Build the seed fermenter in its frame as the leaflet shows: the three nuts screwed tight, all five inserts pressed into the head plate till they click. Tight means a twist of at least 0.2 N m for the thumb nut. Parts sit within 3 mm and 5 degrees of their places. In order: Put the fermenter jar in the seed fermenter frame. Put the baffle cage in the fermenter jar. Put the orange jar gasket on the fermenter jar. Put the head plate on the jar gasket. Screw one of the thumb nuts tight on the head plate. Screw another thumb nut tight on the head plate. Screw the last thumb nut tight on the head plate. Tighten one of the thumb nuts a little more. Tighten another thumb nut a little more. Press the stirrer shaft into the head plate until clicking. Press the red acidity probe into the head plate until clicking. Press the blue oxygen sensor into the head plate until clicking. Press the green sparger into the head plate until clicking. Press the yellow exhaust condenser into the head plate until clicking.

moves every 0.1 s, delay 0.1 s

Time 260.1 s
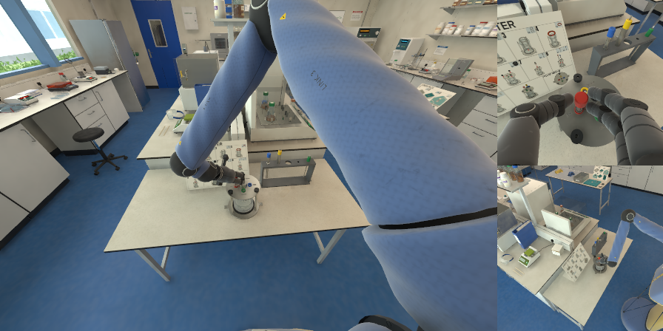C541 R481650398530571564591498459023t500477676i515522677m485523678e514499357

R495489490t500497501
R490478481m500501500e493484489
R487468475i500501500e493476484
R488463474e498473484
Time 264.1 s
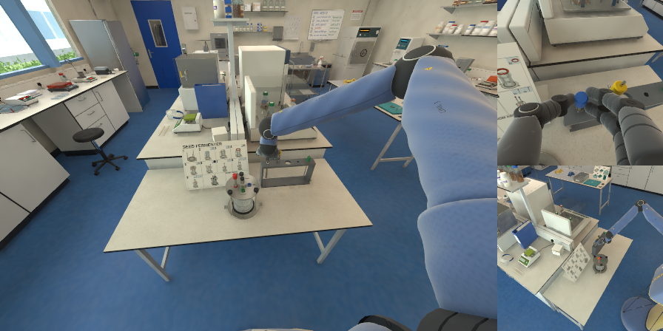C541 R528651445512570570599500484015t500481676i515518678m485519677e606527364

R499465499e519503493
R500453498e517489490
R498447498e509477490
R497446498e505474490
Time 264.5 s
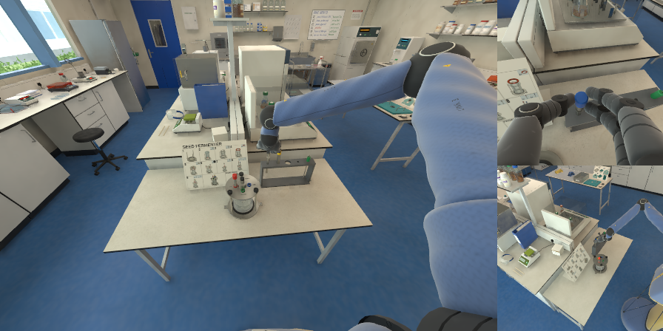C541 R528634445511570571599500484015t500481676i515518678m485519677e611522360

R498447499500500500500e505474489
R498449497500499500500e509476487
R495450491500496500500e511478486
R486460475499489500500e521484483
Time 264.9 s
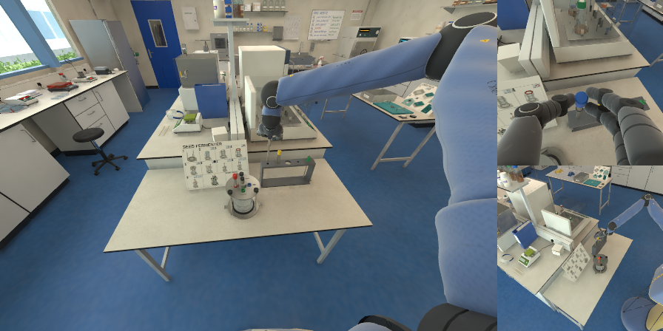C541 R527613444509570571599500487015t500481676i515518678m485519677e615511355

R477472459499481500500e530492480
R471485448498475500500e539502478
R467493442498471500500e540511479
R464497440498469500500e539515480
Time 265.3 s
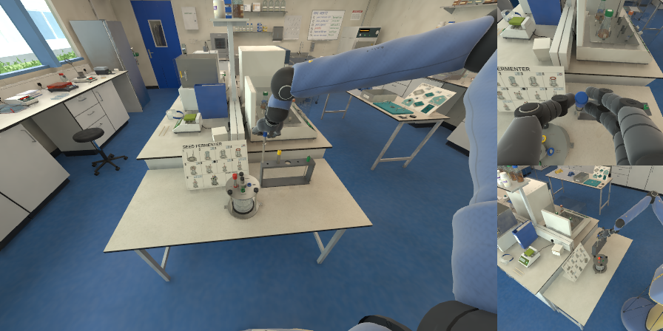C541 R516605425487571569598500519015t500481676i515518678m485519677e627509347

R464499441498469500500
R468506448497473500500
R474514457498478500500
R483522474498486500500
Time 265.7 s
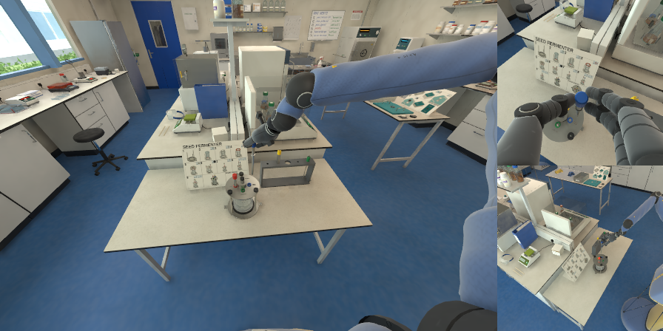C541 R503608403464573558584499554015t500481676i515518678m485519677e637514343

R492525488e509522502
R497517497499498501500e507514500
R499506498
hold
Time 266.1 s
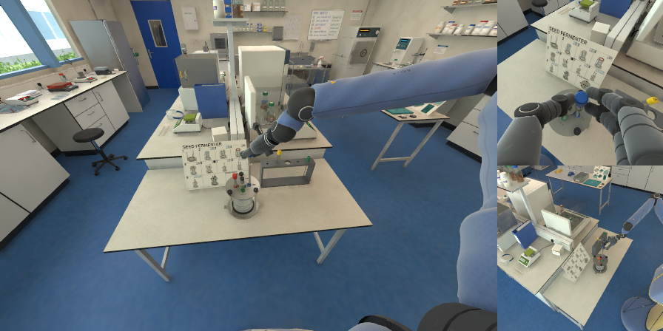C541 R501615400460574555581500559015t500481676i515518678m485518677e638519343

hold
hold
R497500498501500499500
R495502498502500498500
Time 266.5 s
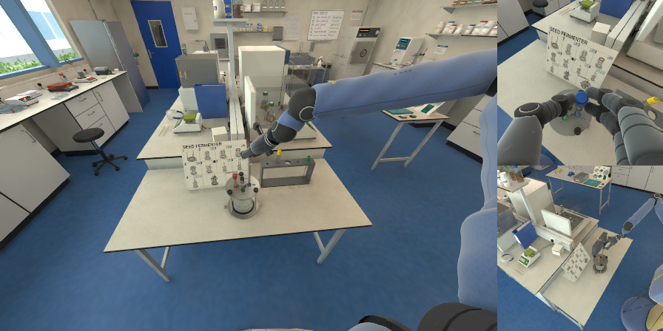C541 R501615400460573555581500559015t500481676i515518678m485519677e637519344

R495503498
R497504498
R499504498
R499504498
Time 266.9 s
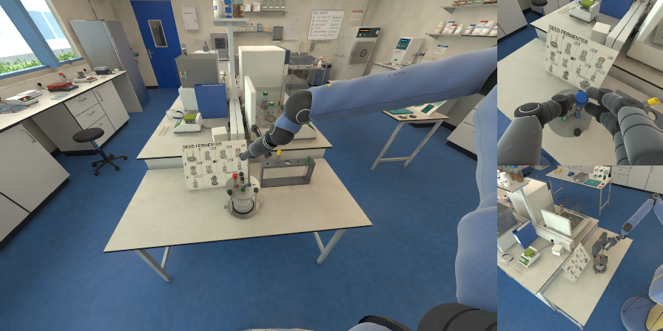C541 R500617400461573556581498559015t500481676i515518678m485518677e636520345

R499504498
R498504498
hold
R499500499
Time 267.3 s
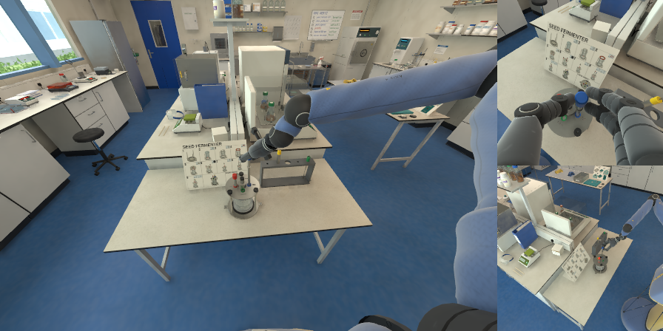C541 R500619400461573556581498559015t500481676i515518678m485519677e635521346

hold
hold
R499513498
R498528498t500514494i500487495m500490497
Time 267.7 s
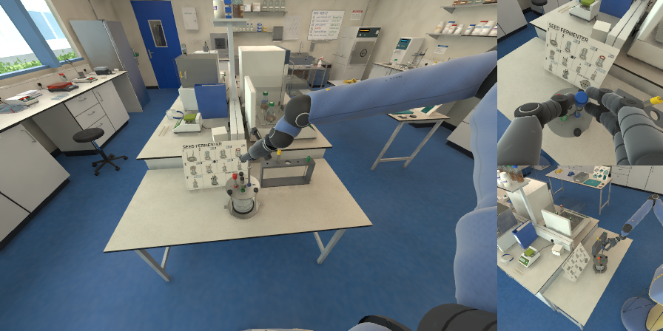C541 R500621400461573556581498559015t500481676i515518678m485519677e636523347

R499537499500500499500t500522490i500481492m500484494e499524508
R499536499t500524488i500480491m500482493e500525507
R499536498t500524488i500479491e503527505
R500533498e503528504
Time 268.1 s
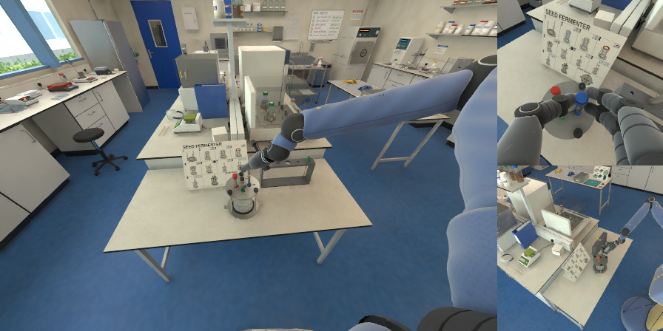C541 R500638400462574556581497559013t500482676i515518678m485518677e634532350

R500525498e505522501
R499517498e505517500
R499512499e504515500
R499511499e503512500
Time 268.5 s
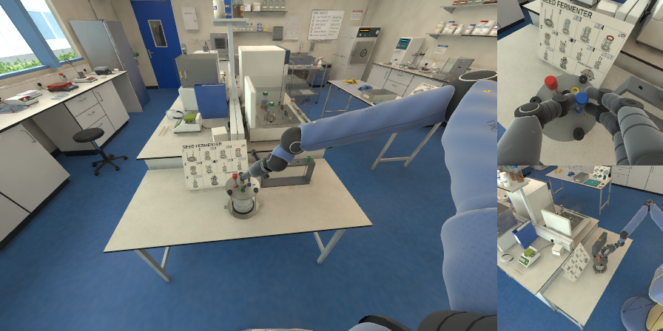C541 R500647400462574556581497559013t500482676i515518678m485518677e634539352

R499511498e504512499
R499510499e504512499
R500507499e503507499
hold
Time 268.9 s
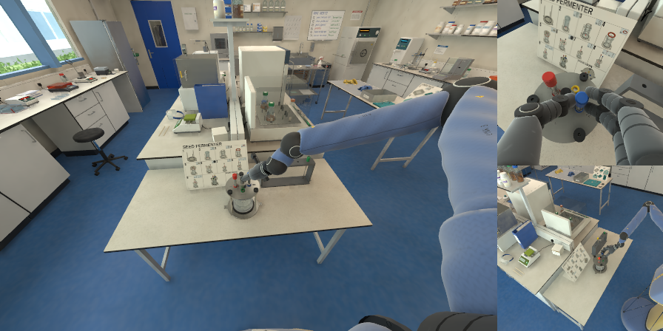C541 R500649401462573556581497559012t500483675i515518678m485518677e634541353

R499506499i500481492m500482493
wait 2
R499500499
R499495499
R499495499
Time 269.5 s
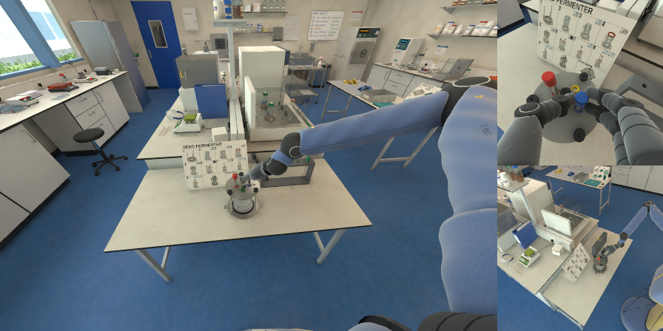C541 R500649401462574556581497559012t500483675i515518678m485518677e634541352

hold
hold
Rt500512495i500490497m500491497
R499497499t500500499i500499500m500499500
Rt500499500i500501500m500501500
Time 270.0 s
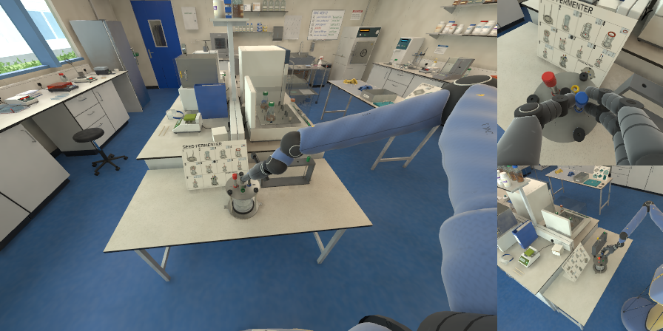C541 R500649400462574556581497559014t500481676i515518678m485518677e634540352

R498498499t500498500i500503500m500503500
Rt500498500i500503500m500504500
hold
hold
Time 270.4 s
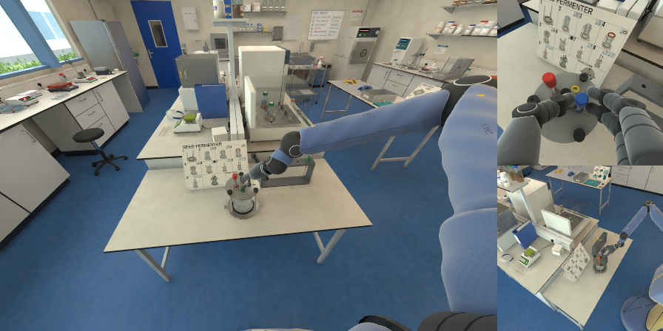C541 R500649400462574556581498559021t500478676i515521678m485522677e634540352

hold
R506487489m500499500
R513474480t500499500i500501499
R519466475t500498500m500500501
R523466478499502499500i500501500e523477477
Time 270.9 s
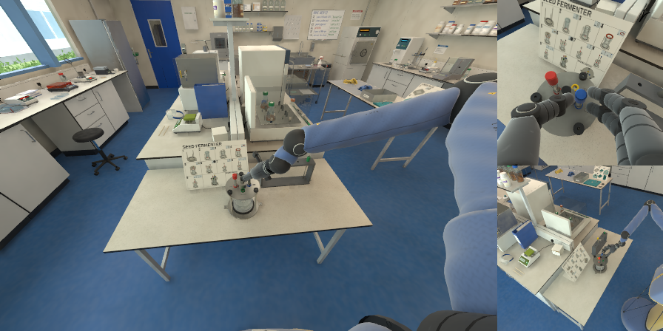C541 R504642395462573556581498559021t500478676i515522678m485522677e640536346

R533475495496506497500m500501500e522477477
R544485514494509496500t500499501e521483477
R550495529492512495500e520489480
R553499536491513495500e516494484
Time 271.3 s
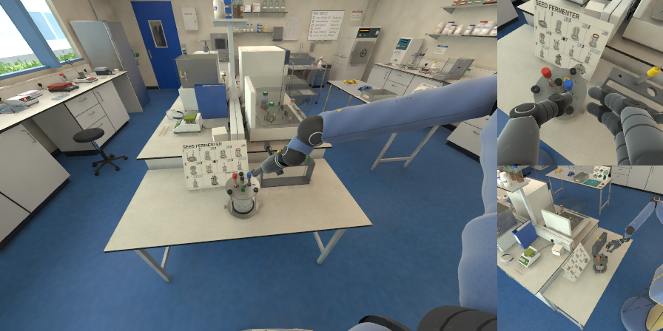C541 R519634397469577555586498551024t500476676i515523678m485522678e648528338

R553502539490514496500e511496488
R554502539490514496500e508496491
R554501539491514496500e505497494
R553501539491513496500e502498497
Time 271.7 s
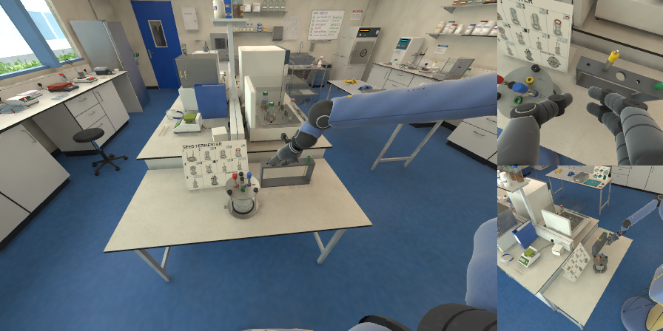C541 R542635413483586548594500534025t500475677i515523678m485523678e652527333

R553502539490514497500e500500500
R554502539490514497500e496500504
R554502539491514497500e494499506
R553502539491513498500
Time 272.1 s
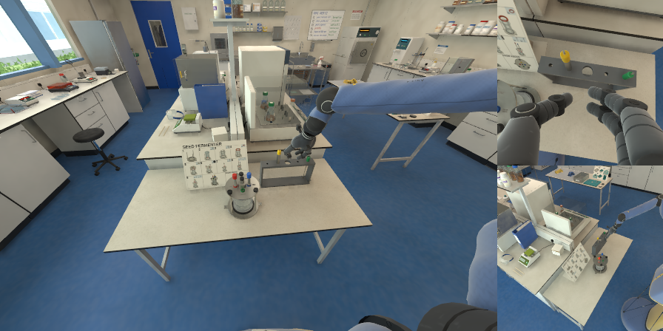C541 R565637429494593537599500516025t500475677i515523678m485523678e651526334

R551501538491513499500
R547503535492512499500
R536509528494510499500
R524516521496506499500
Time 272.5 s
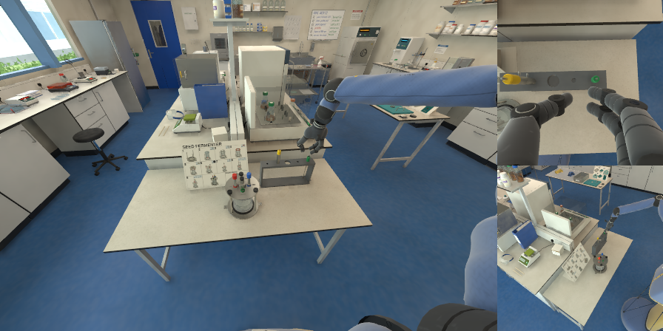C541 R586639444499597525600501498025t500475677i515523678m485523678e647528338

R512521514499503499500
R506524509500502499500e490512512
R502526506
R500526505
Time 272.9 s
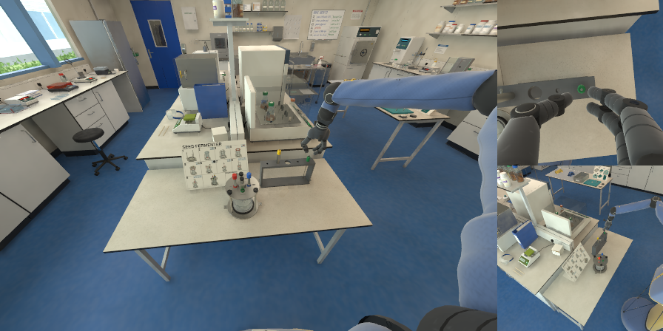C541 R592649450501598522600500493025t500475677i515523678m485523678e643532343

R499525505
R499521504
R499512502
hold
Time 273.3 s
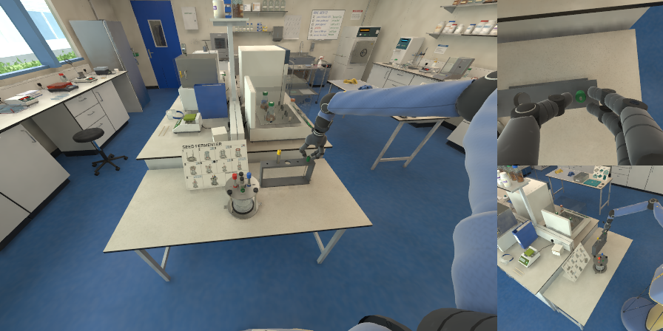C541 R592659453501598522600500493025t500475677i515523678m485523678e641537345

hold
hold
hold
hold
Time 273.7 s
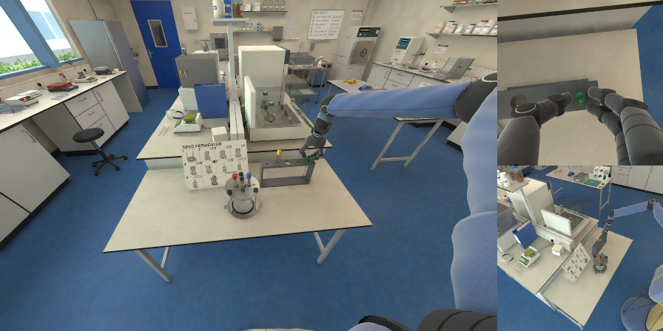C541 R592660453501597522600500493025t500475677i515523678m485523678e641537345

Rt500506500i500495500m500496500
R498498500
R498499500t500506500i500495500m500496500
R499499499t500506500i500495500m500496500
Rt500506500i500495500m500496500
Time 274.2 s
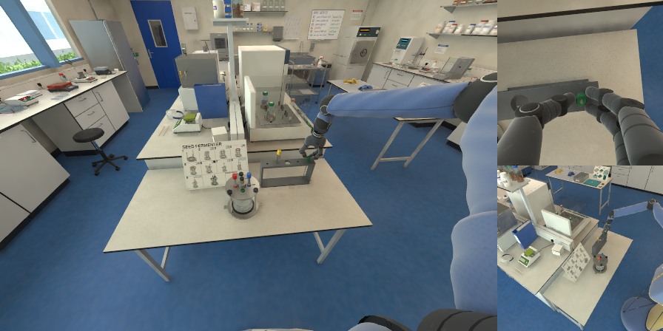C541 R592660453501597522600500493014t500482677i515518678m485519678e641537345

R500499498t500501500i500495500m500496500
Rt500502499i500499500m500499500
R499500499t500505498i500498499m500498499
Rt500510496i500496498m500496498
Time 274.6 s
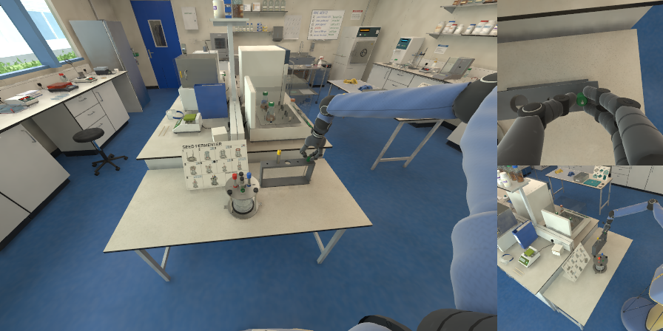C541 R592660453501597522600500493010t500483677i515515678m485517678e641537345

R499499499t500511496i500494498m500494498
R499496499i500494498
R499486499m500493498
R499474499t500508497m500492497
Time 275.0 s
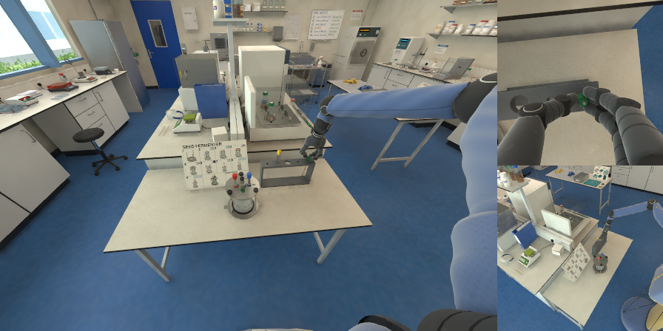C541 R592660453501597522600500493007t500486676i515514678m485518678e641536345

R499464498
R499461498
R499461499e497483498
R499464499
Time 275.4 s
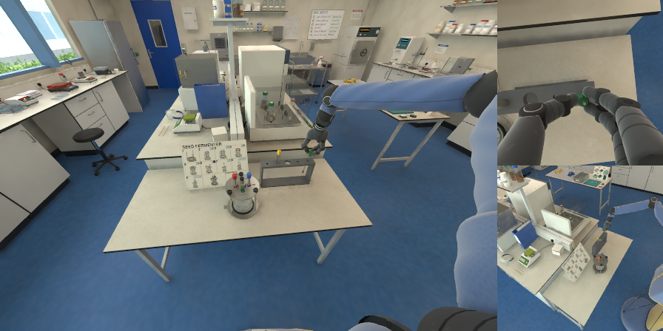C541 R592646453501597523600501493007t500486676i515514678m485517678e642529343

R498469499
R498476499
R499486499
hold
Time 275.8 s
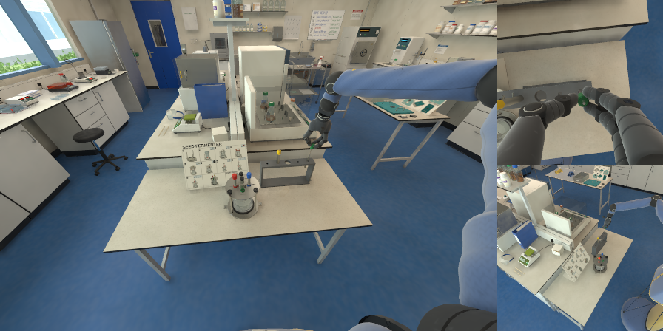C541 R592635453501597523600500493007t500486676i515514678m485517678e642525341

hold
hold
R497495499499500498500
R495491500498500496500
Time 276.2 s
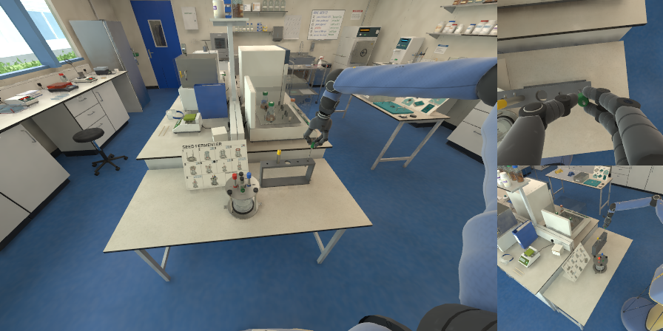C541 R592634453502597522600500493007t500486676i515514678m485517678e641524342

R495485500498500496500
R497481500
R499477498
R500474498
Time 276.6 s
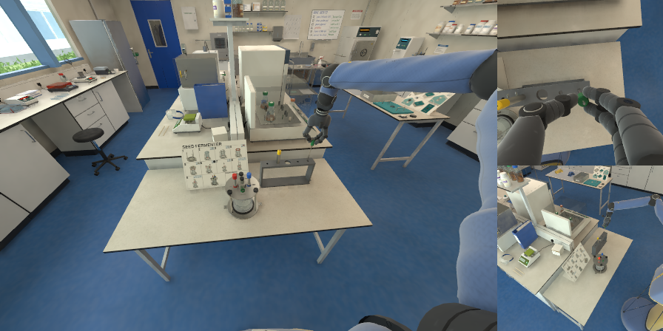C541 R591629454505598520600496493007t500486676i515514678m485517678e638520343

R499471498
R497470498
R487468493e492484500
R475468485
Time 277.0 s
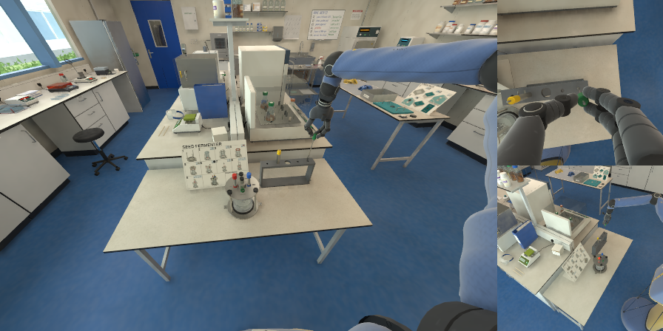C541 R590617453505598520600496493007t500486676i515514678m485517678e637514342

R459474475500501499500
R448482467e485478501
R443486464499502500500e481475502
R442485463e481481504
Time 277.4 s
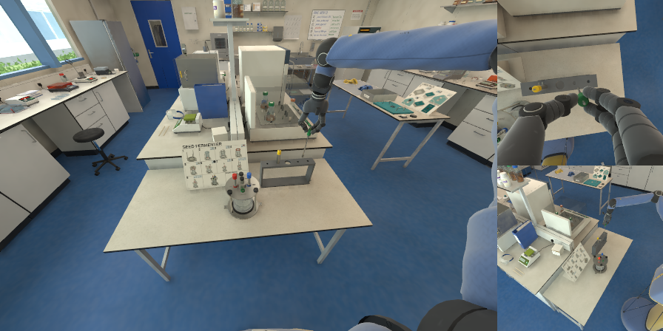C541 R573608443506598521600495492007t500486676i515514678m485517678e632504341

R442487463499502500500e481487507
R442487464e474476505
R442486464e470473504
R441486463499501501500e471479506
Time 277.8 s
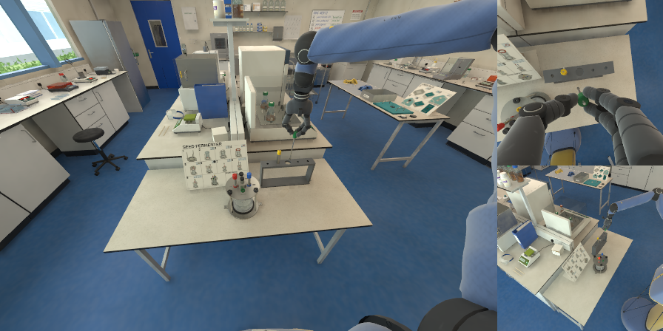C541 R550603428507598521599495490007t500486676i515514678m485517678e622495342

R440486463499502501500e471485508
R441486464e463474504
R442487464499501500500e460472502
R441486463499501500500e461478504
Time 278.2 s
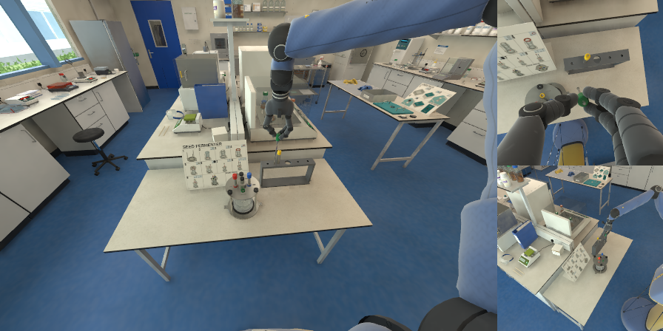C541 R526598413507598520599495488007t500486676i515514678m485517678e607483343

R442487463499502501500e463487507
R443488464e459481502
R445493465500501501500e454476498
R450500469500501500500e458485501
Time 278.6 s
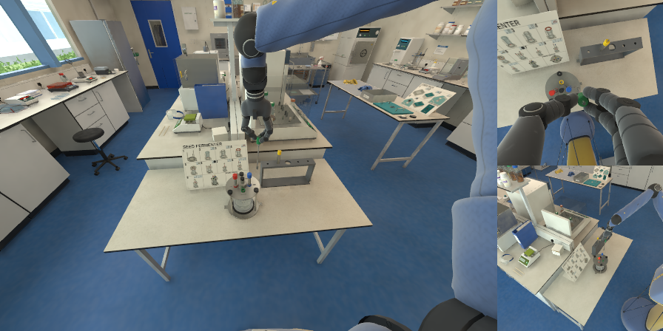C541 R506594400508598520599495486007t500486676i515514678m485517678e595477344

R464517477e471504511
R480533487e484518518
R494542496e493524520
R499543499
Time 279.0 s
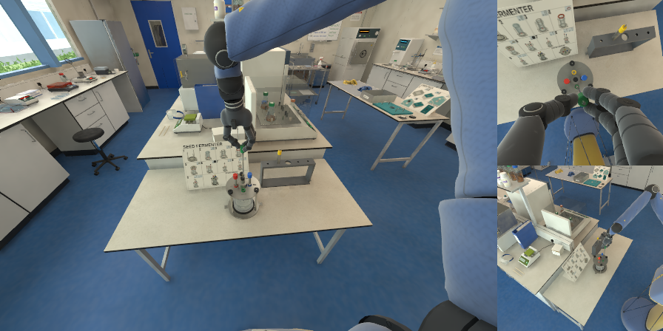C541 R491602391509598520599495485007t500486676i515514678m485517678e580478350

R499537498500500501500e501531520
R498527497e503527517
R498514497
hold
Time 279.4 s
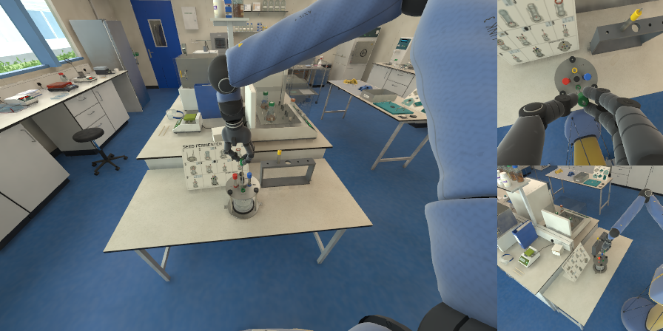C541 R490617391508598519599495484007t500486676i515514678m485517678e579487355

hold
Rt500507497i500494497
hold
R500499500
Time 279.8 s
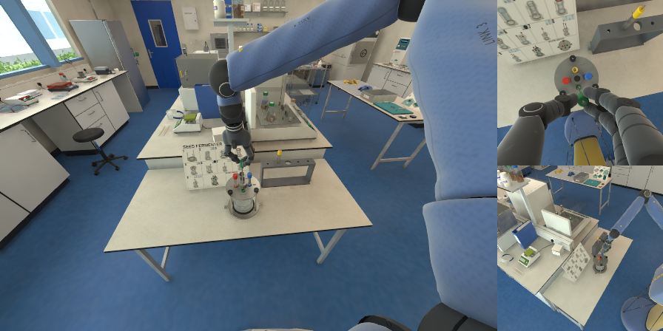C541 R490617391508598520599495485007t500486676i515513678m485517678e580487355

R500499500
R500499500
hold
hold
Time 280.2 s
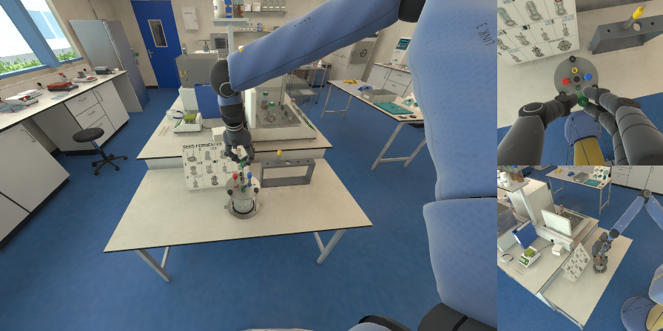C541 R491617391508598520599496485007t500486676i515513677m485517678e580487355

hold
R498499499499500500500
R498501500497500500500
R498503501496500500500
R499504500
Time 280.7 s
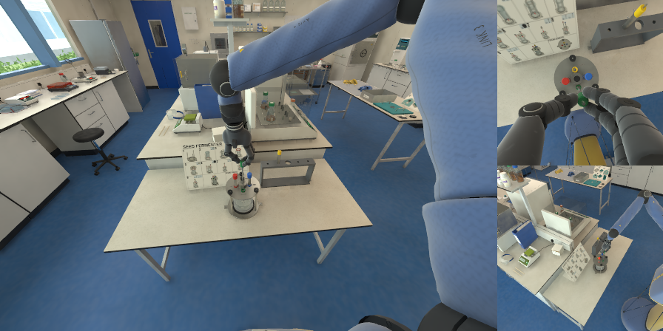C541 R490618392507598516599495485007t500486676i515513677m485517678e580488356

R499504499i500495498m500491496
R499504498
R499503498
R498504499
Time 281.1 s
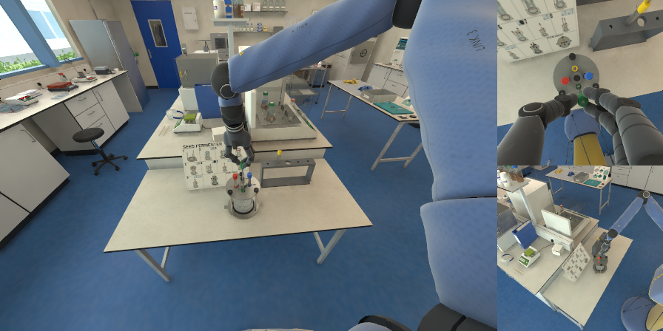C541 R490620391507599515599495485007t500486676i515513677m485517677e580490357

R498503499
hold
hold
hold
hold
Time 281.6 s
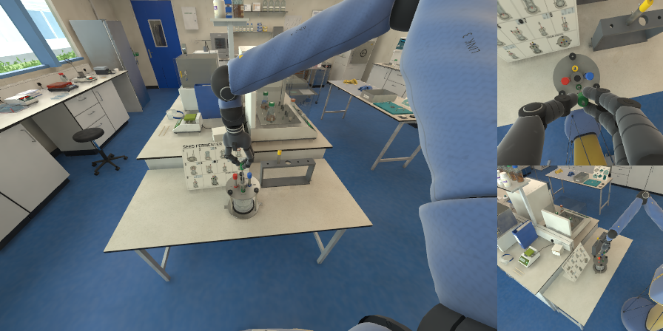C541 R490622392507599516599495485007t500486676i515513677m485517677e579490357

hold
R498498497
hold
hold
hold
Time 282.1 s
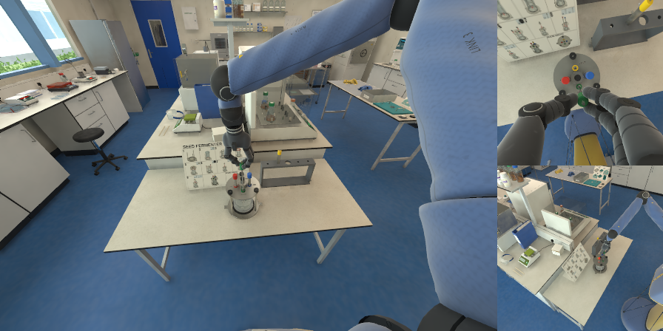C541 R490621391507599516599495485007t500486676i515513677m485517677e579490357

R499513499t500510496i500494497m500490496
R500528499t500518492i500488495m500484493
R500537499t500523489i500483493m500479491e496524513
R499537499i500483493e495523512
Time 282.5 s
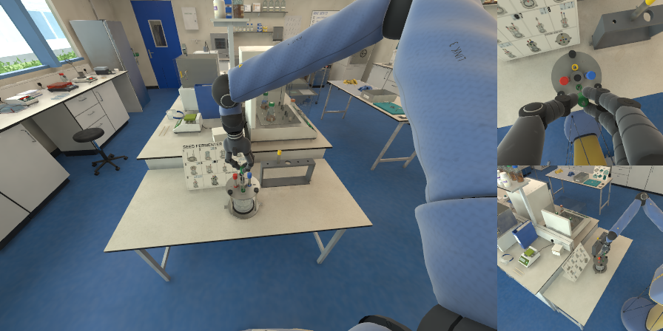C541 R490631391508599515599495485005t500487676i515512677m485517677e578496361

R499537499t500523489m500478491e495523512
R499536498
R499535498
R500533498
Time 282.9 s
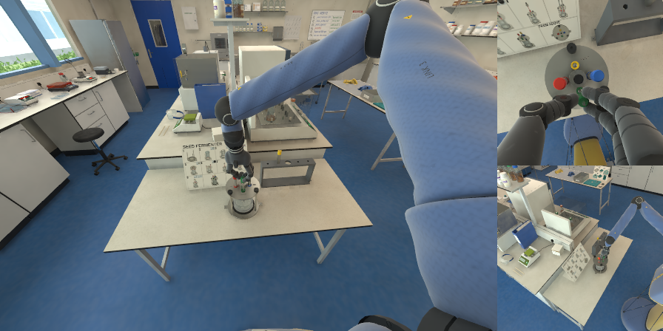C541 R490647391508599515599495485004t500487676i515512677m485517677e575506366

R500525499
R499517499501500501500
R499512498
R500511498
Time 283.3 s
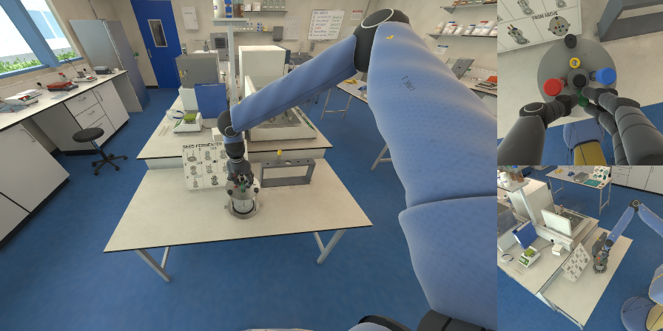C541 R490656391507599516599496485004t500487676i515512677m485517677e574512368

R499511499
R499511499
hold
Rt500523487m500481492
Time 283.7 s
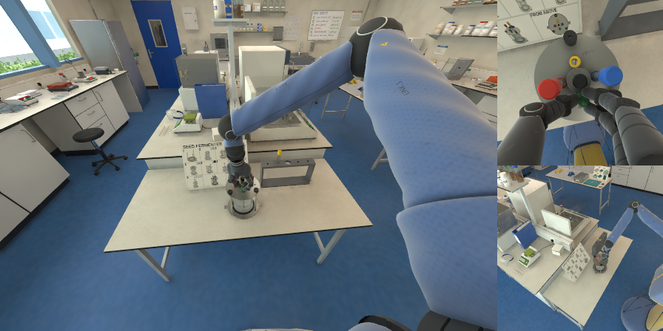C541 R490659392507598516599496485004t500488676i515512677m485517677e573515369

hold
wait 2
R499500498
R499496498e501497499
R499495498
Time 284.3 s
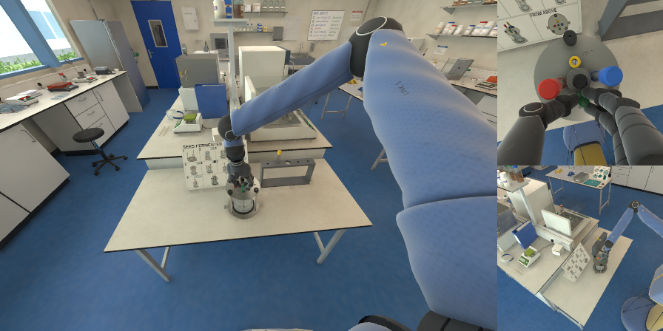C541 R490659392507598516599495485004t500488675i515512677m485517677e573514369

hold
hold
R499496498t500512495i500491497m500490497
R499497498t500501500i500499500m500499500
R499498498t500499500i500501500m500501500
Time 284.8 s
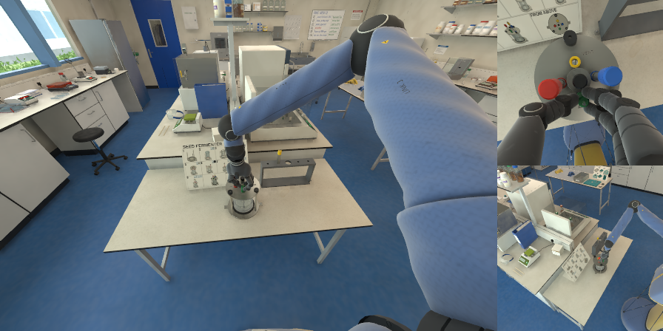C541 R490659391507599516599496485005t500487676i515512677m485517678e573513368

Rt500498499i500503499m500503499
Rt500497499i500504499m500504499
Rt500493500i500507500m500506500
Rt500493501i500508501m500506501
